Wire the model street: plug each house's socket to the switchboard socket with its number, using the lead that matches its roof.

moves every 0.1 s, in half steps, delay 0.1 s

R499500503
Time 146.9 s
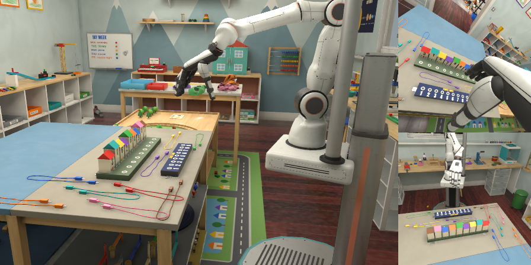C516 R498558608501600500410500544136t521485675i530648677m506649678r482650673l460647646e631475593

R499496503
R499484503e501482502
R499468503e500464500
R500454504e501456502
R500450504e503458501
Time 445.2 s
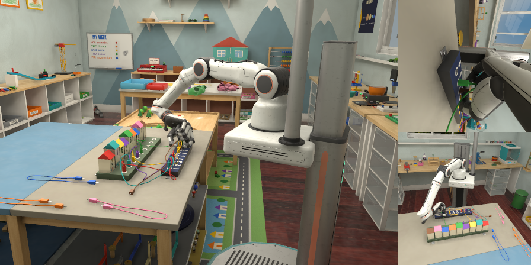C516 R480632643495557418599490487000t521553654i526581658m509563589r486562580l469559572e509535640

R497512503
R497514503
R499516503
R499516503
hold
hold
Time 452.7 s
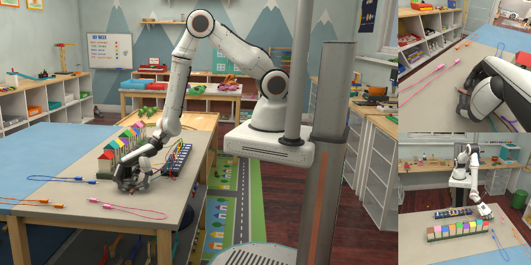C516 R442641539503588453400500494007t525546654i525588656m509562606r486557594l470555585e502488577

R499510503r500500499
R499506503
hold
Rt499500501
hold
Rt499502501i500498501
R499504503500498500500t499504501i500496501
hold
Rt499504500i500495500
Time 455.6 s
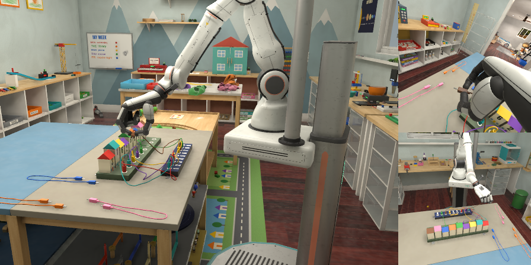C516 R439585559485596476405479477000t524551654i526580657m509564589r486561579l469559572e550455581

R490400570551490517500
R495406572554492518500
R499412572552494518500
R500422570548496518500
R506440563542498516500
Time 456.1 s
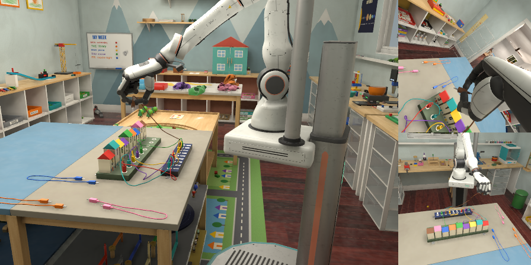C516 R437557580469592522411480458000t524551654i526580657m509564589r486561579l469559572e574452579

R507456556535500515500
R507472545527502512500
R505482541524500509500
R506488543521500508500
R507490545521502508500t501509496i502491495
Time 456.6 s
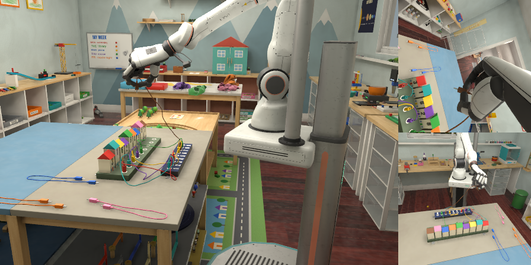C516 R439547591460581542413481454000t524551654i526580657m509564589r486561579l469559572e584452578

R508494551524500509500t501505498i501494497m500501499
R509502559526500510500i501495497
R508512577530500509500t501504499i501495498
R509528590535500504500t501505498
R511544603536498502500
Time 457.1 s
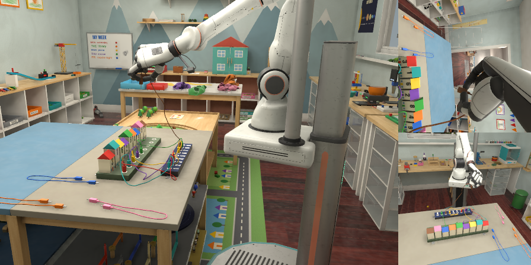C516 R441545607455565561414487450000t524551654i526580657m509565588r486561579l469559572e585453577

R511552609533496501500t501506498i501494497m500500501
R511558613528494499500t501507497i501493496
R512560615523494498500t501508497i501492496
R512560615517492499500t501509496i501491495
R511558613512490497500t501510496i502490495
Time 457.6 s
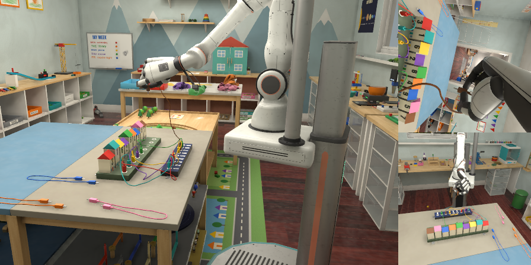C516 R444558635451548573417500444000t524551654i526580657m509565589r486561579l469559572e568452582

R511560618507486497500
R511560618503484497500t502508497i502492496
R509564614498482496500t502509496i502490495
R505568609496480495500t502510496i502489495
R497580597494476496500t502511495i502489494
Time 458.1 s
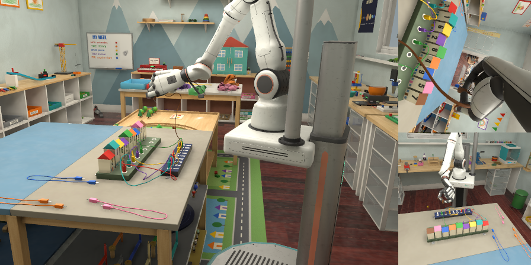C516 R447574665441547565427504431000t524551654i526580657m509565589r486561579l469559572e550459605

R491590583491472495500
R483600571492472492500
R477606563492474492500
R475612557493484494500
R475612553496496495500
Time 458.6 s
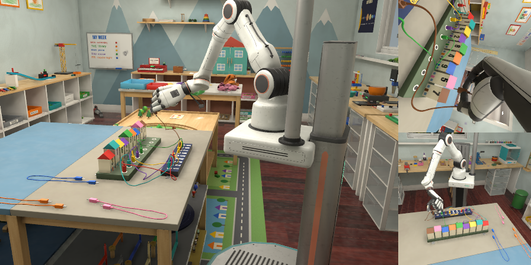C516 R442600683430555545447501415000t524551654i527580657m509565589r486561579l469559572e536482635

R480598539497502497500
R487584525497504497500
R493566514497504497500
R496546506
R499524503499502498500
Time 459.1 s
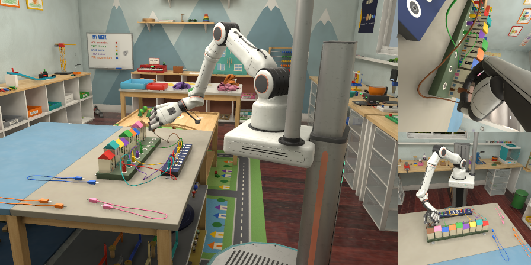C516 R439623690431559543447500415000t524551654i527580657m509565589r486561579l469559572e530498644

Rt501509496i501490495
R497502503500500500500t501506498i500494497m500500499
Rt501505499i500495498
R500502504
Rt501505498
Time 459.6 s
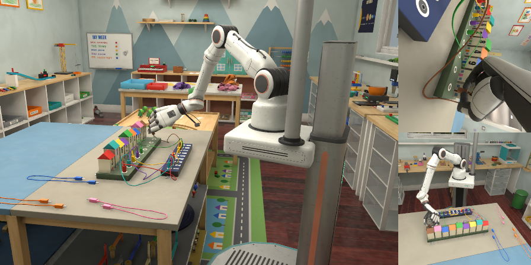C516 R439625690431559543447500415000t524551655i526580657m509565588r486561579l469559572e530499645

R499504503498500501500
R497508503495500502500
R498510505495500502500
R500508504495500502500
R499508503494500505500
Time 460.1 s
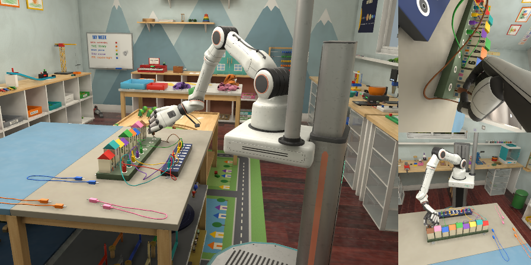C516 R439625691431559541447496415000t524551654i526580657m509565588r486561579l469559572e530501646

R498508505494500505500
R498508505495500502500
R500510504496500502500
R499512503
R499510503
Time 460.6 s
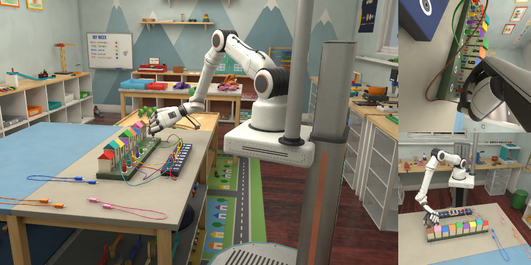C516 R439627691429559538447491416000t524551654i526580657m509565588r486561579l469559572e530504648

R501508502
R503508503
R505508502i501494497m500500501
R504510500t501507497i501493496
R504510498t501508497i502492496
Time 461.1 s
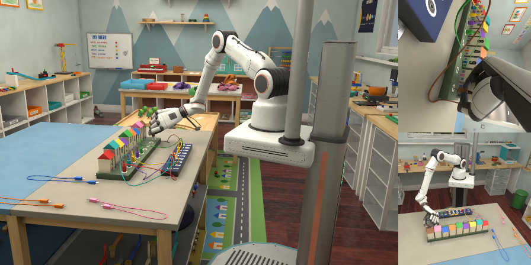C516 R439628691429559538447491416000t524551654i526580657m509565589r486561579l469559572e530505648

R504510498t502509496i502491495
R503510501t502509496i502489494
R499512503t502510496i502488494
R499512503
R499504503500500500500
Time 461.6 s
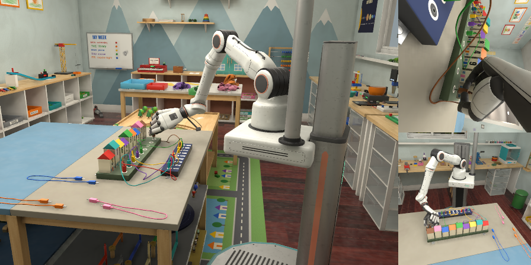C516 R440628690429558539447491416000t523552654i526580657m509565589r486561579l469559572e530505648

R501504502
hold
hold
hold
hold
R503502501
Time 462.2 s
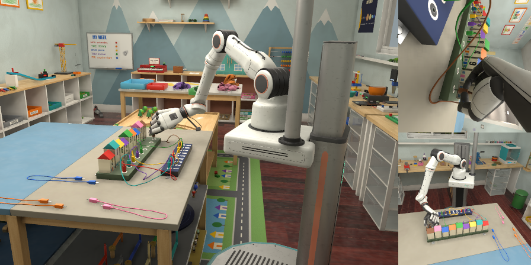C516 R440628690428558539447491416000t523552654i526580657m509565589r486561579l469559572e530504648

R503498501
Rt502509497i502490495
R499500503498500501500t502505498i501493497m500500499
Rt502504498i501494497
hold
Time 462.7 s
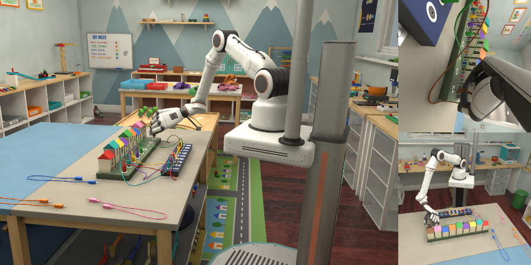C516 R440627690428558538447490416000t524551654i526580657m509565589r486561579l469559572e531504648

Rt501505498
hold
R497504503
hold
hold
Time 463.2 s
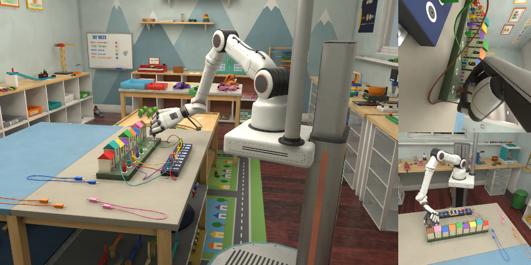C516 R440627690428558538447490416000t524551654i526580657m509565588r486561579l469559572e531504648

hold
R501504502499500498500
R501504502498500496500
R499504503
R499506503
R501510502
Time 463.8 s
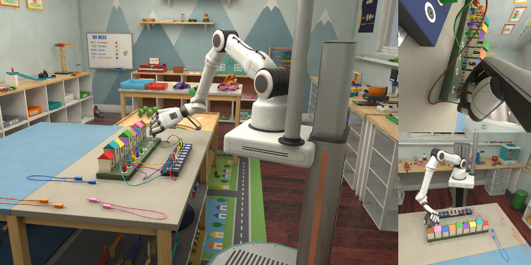C516 R440628690429560538447491416000t524551654i526580657m509565588r486561579l469559572e531504648

R503510503
hold
R501506502
hold
R499506503
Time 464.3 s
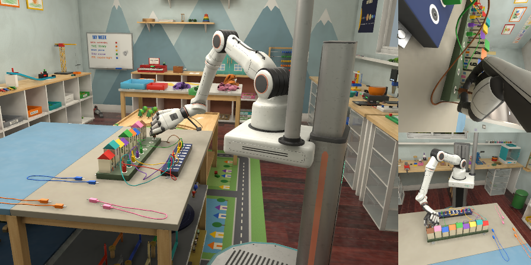C516 R441629690429560538447491416000t523551654i526580657m509565588r486561579l469559572e531504648

R499508503
R499510503t501506498i501493496m500500501
R497508503t501507498i501492496
Rt502508497i502491495
R499506503t502509497i502490495
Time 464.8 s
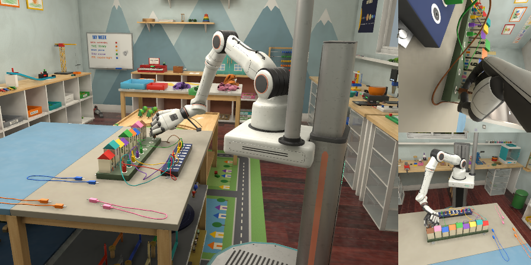C516 R440629690429560538447491416000t523551654i526580657m509565589r486561579l469559572e530505648

Rt502510496i502489494
Rt502511496
hold
Rt503518491i504482489m500499501r500500501l501499501
R496504502t505527485i506473482
Rt505529484i506472481
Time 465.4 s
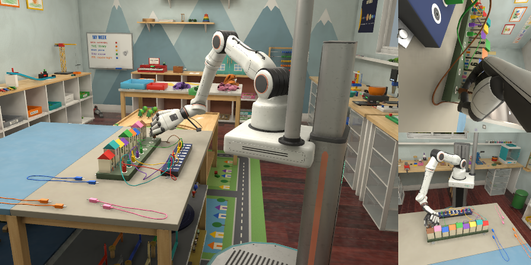C516 R440629690429560538447491416000t523552654i526580657m509564590r486560580l469559573e530505648

R496504502502500499500t505528485i506473482m500500499r499501499l500501499
R499504503t504524488i505476485m500501498r499501498
R499508503t505525487i505475483m500501499
R500512504t505527485i506472481
R499514503t505529484i506471480
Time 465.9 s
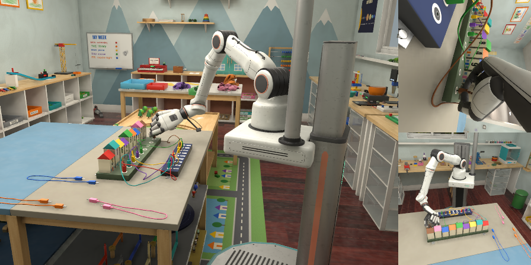C516 R440630690429560538447492416000t523552654i526580657m509564589r485561579l468560572e530505648

R499516503
R499520503
R500522504t506528484
R500520504
R499522503
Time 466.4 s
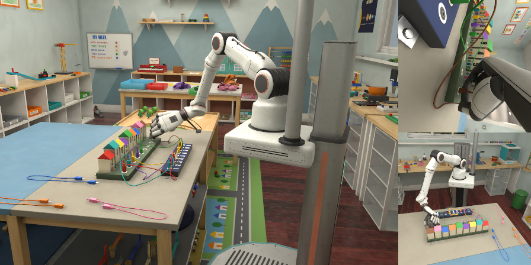C516 R440632690429559538447491416000t522553654i526581657m509565589r485561579l468560572e530507649

R497526503
R497526503
hold
R499522503
R499518503
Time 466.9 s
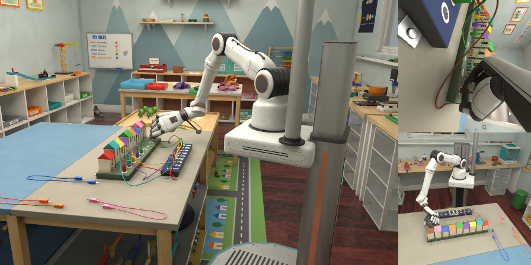C516 R440632690429559538447491416000t520553653i526581657m509565589r485561579l468560572e530507649

R499516503
hold
hold
R497508503
R497502503
R497500503
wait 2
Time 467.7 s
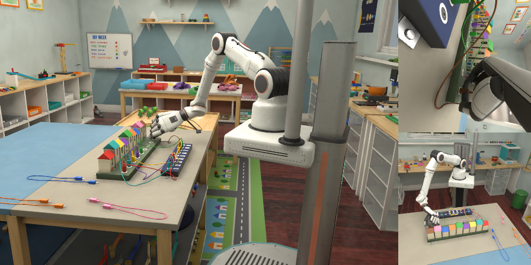C516 R440632690430560538447491416000t521553654i526581658m509565589r485561579l468560572e530507649

R497500503
hold
hold
R499504503500498500500t504515493i503484491
R500508504t499500500i500499500
R500510504t499499500i499501500
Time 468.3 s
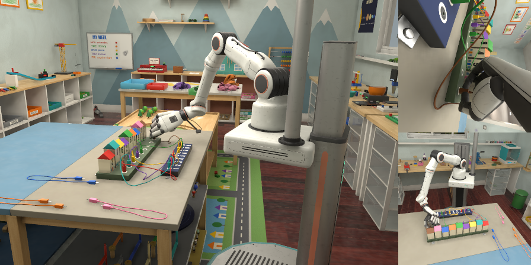C516 R440632690429559538448491415000t521553654i528580658m509565589r485561579l468560572e530507649

R499510503499502498500t499498500i498502500
R499506503t500498500i499502500
R500496500t501497500i500502500
R509474491t502493501i499507499m500498506r500498505l501498505
R517454479497502499500t503494501i499506499m500497510l500499505
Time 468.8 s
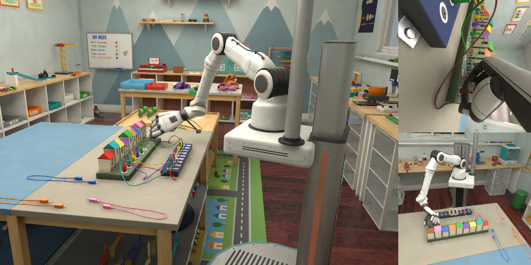C516 R440631690430560538447491416004t521549654i526584658m509564589r485561579l468560572e530504648

R515438456489510500500t503496500i499504499m500497510r500497510l501497508
R505434437482518504500t502500500m500500509l500499505
R495440425472528506500i500499500m500500507r500500505l500500504
R488452420466538508500m500500503r500500503l501500502
R486462414465542509500m499500503r500500503l501500502
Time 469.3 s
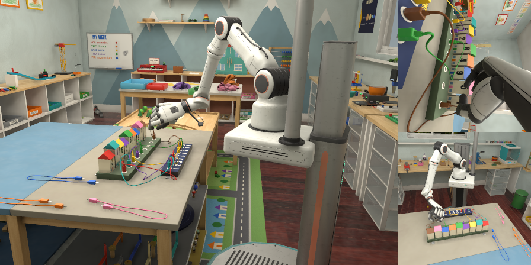C516 R443614674435564540434477429009t524545655i525589657m509561604r486558590l468557581e532485635

R485468408466540506500r500500503
R482472405468536506500r500500502l501499502
R481476403470532507500r500499502
R481482399475530507500
R481484399476528506500l501499501
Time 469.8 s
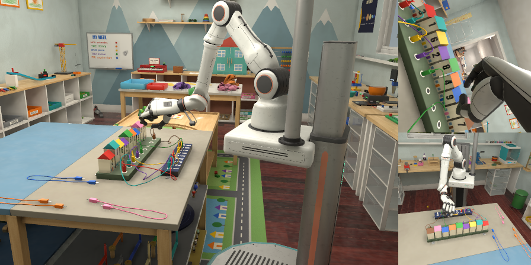C516 R439606649445573541417457466009t524545655i525588657m508561605r486557593l470556584e527474615

R480488395478526505500
R478490396480524504500
R477494394480522504500
R477496394481520506500
R477498394482520508500
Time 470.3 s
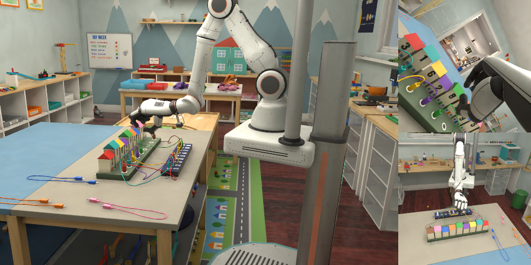C516 R434603619451579537414449496009t524545655i525588657m508561605r486557594l470555584e522469592

R478500392481520506500
R478504392481520506500
R477506394480522509500
R475508395478524510500
R475510395478526510500
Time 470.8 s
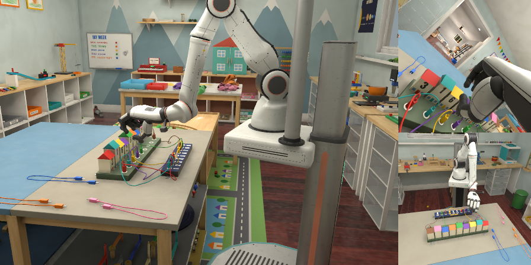C516 R428603589452582532420444523009t524545655i525588657m508561605r486557594l470555584e519471569

R478514396476528511500
R479518398472532510500
R479522398467534510500
R479524400465536511500
R480526406465538511500
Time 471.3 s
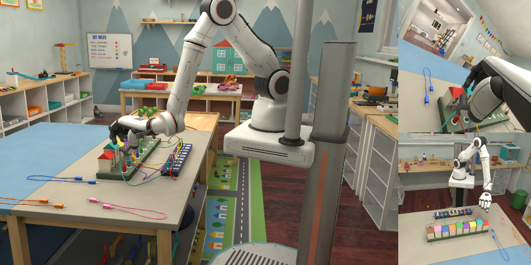C516 R422607560451584525439447559009t524545655i525588657m508561605r486557594l470555584e516480548

R482528410463540510500
R483532418459542507500
R484532424459542505500
R484534430460540504500
R486536434460540503500
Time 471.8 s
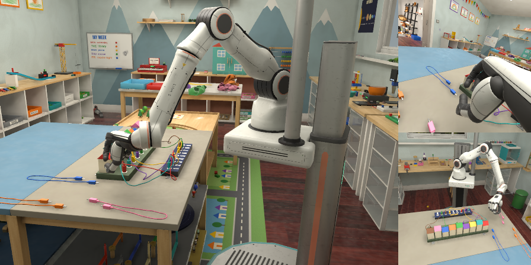C516 R417615535451586514473470592009t524545655i525588657m508561605r486557594l470555584e513492536

R486542438459540501500
R486546445462536499500
R488556453473524499500
R489560461486510498500
R494554476
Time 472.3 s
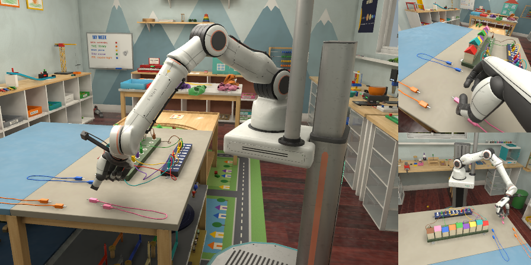C516 R414628518452588503504499600009t524545655i525588657m508561605r486557594l470555584e508506530

R497540493
R497522503
hold
R501500506499498498500
hold
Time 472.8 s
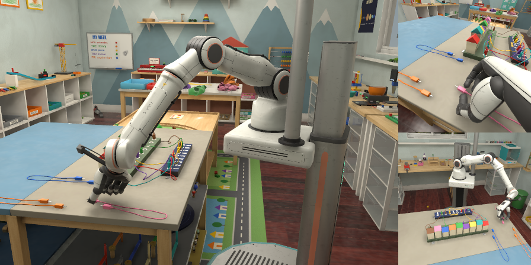C516 R413635516453588502503500600009t524545655i525588657m508561605r486557594l470555584e507510529

hold
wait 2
R499500503
R499498503
hold
hold
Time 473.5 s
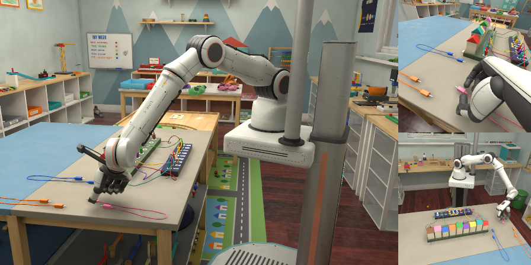C516 R413635516453588501503500600009t524545655i525588657m508561605r486557594l470555584e507509529

hold
R494504511500504500500t500501500i500499500
R491506519501506502500
R491510519501510502500
R495512513500510500500
R495518509500508500500
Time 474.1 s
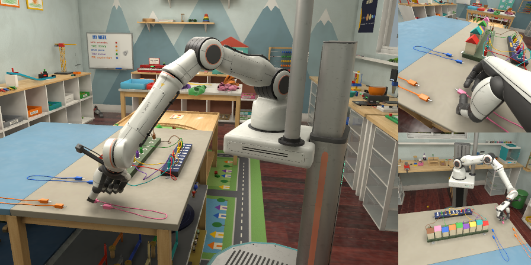C516 R412636519453588504509500600008t524546655i525588657m508561605r486557594l470555584e505513529

R497522508
R500526504
R501520502
R501514502
R498510501
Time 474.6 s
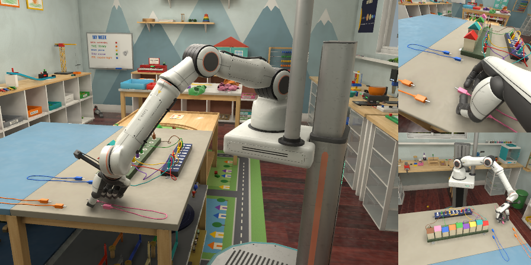C516 R412641520453588506511500599008t524546655i525588657m508561605r486557594l470555584e504517528

hold
hold
hold
Rt500504500i500495500
R501504502500498500500
Ri500495500
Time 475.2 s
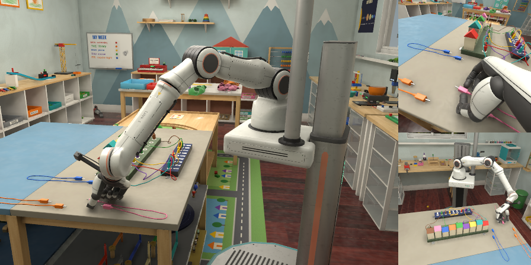C516 R411642519453588505511500599003t525549654i525585657m508561605r486557594l470555584e504518528

R502502504499500498500t500503500i501495500
Ri501495500
R500504504500500500500t500498500i500499499
Rt500502498i500497497m500500499r500501498l500501499
R499502503500498500500t501507497i501493496m501500495r500500496l501500496
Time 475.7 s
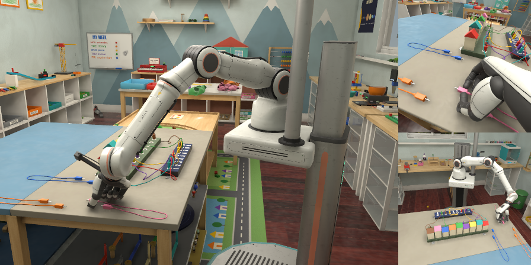C516 R412642519453588505510500599001t525550654i526582656m508561605r486557594l470555584e504518529

Rt501510496i502490495r500500496
Rt501507497i501493497m500500495r500500496l501501496
Rt500504499i500495499m500500495r500500496l501501496
R502496504t500503499i500496499r500500496
R505474511498496496500m500500496r500501496l500501497
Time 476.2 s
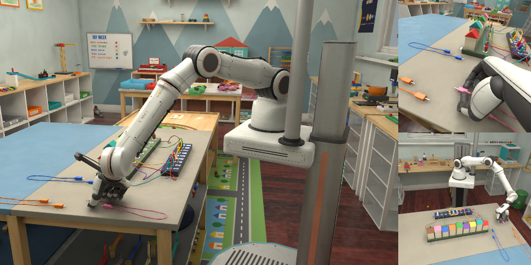C516 R412642520453588505510500600000t524551654i526581657m509562597r486557587l470557578e504517529

R509448520499492492500m500500496r500501496l500501497
R520422539499488487500t501504499m500500496r500501496l500501497
R531410556499486483500t501506498i501494497m500500496r500501496l500501497
R539408568501486482500i501493496m500501497
R543410573503486481500t502508497i502492496r499502498l500501498
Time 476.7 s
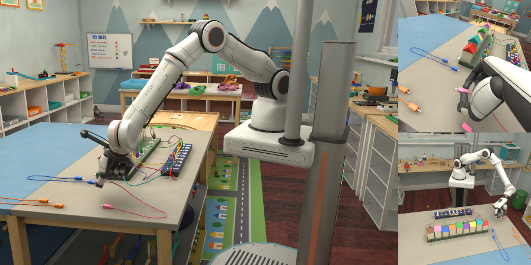C516 R419622530463593499498500600000t524551654i526581657m509562591r486558581l469558573e511492539

R545416576502486479500t502509496i502491495m500502498r499502498l500501499
R547420580502484479500t502510496i502490495
R548424584504484479500r500502499
R548428584505482478500t502510496
R549432585505482478500
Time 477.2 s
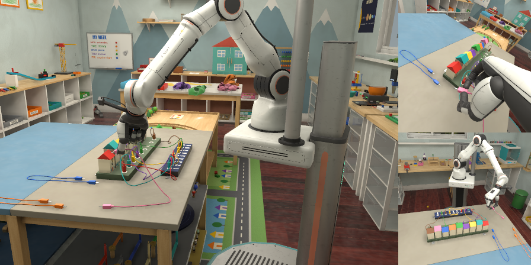C516 R433600550480598496482500598000t525551654i526580656m509564589r486561580l469559572e526469556

R551438589507482477500
R550444594508478474500
R551450595509476472500
R555458598511476471500
R555468598514474472500
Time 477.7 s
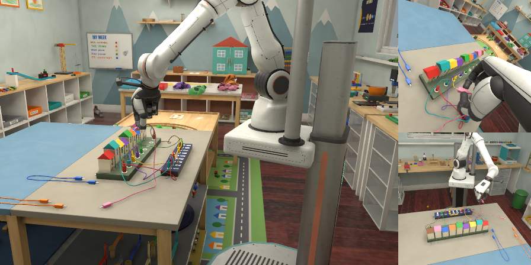C516 R448585575503600501462500592000t525551654i526580656m509564589r486561580l469559572e542458570

R554482601516472471500
R554494601519470470500
R554512603522468471500
R551526600525468472500
R549544596525468473500
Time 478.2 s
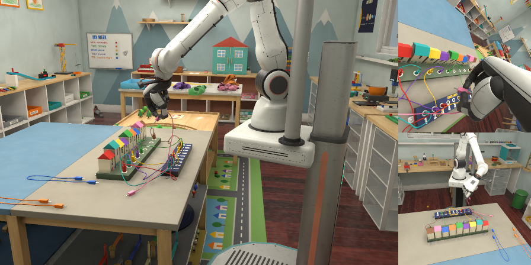C516 R465585602526594522437500577000t525551654i526580656m509564589r486561580l469559572e550455576

R546560589526468475500
R542578580527468477500
R535588570529470481500
R529598559529470483500
R524608549528470485500
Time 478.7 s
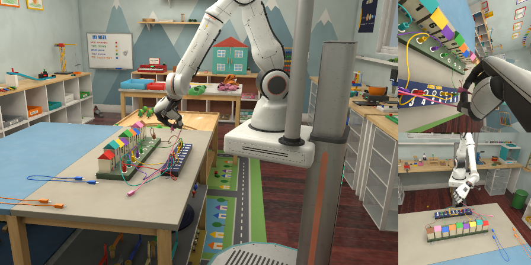C516 R476604624535579551417500556000t525551654i526580656m509564589r486561580l469559572e534461578

R515602533526472489500
R509592520521476493500
R505570511517482495500
R502548505512486497500
R499526503506492499500
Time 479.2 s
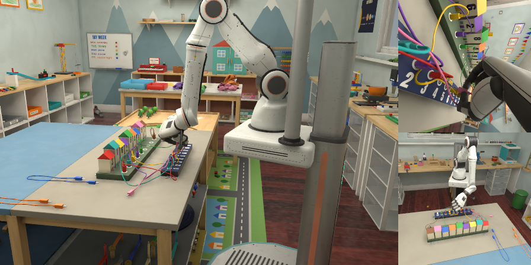C516 R479623630529565570408499539000t525551654i526580656m509564589r486561580l469559572e511477577

Rt501509497
Rt501508497i502492496r499501499
Rt501504499i501495498m500500499l500500499
hold
hold
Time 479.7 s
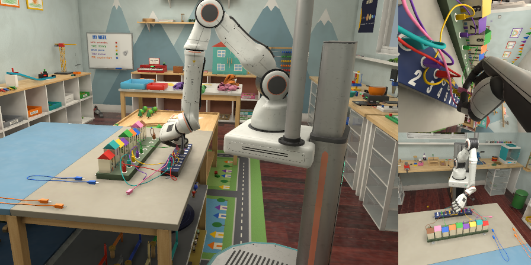C516 R479624630528564571408498538000t525551654i526581657m509564588r485561579l468559572e510479577

R499504503t500505498l501500500
hold
hold
hold
R499506503
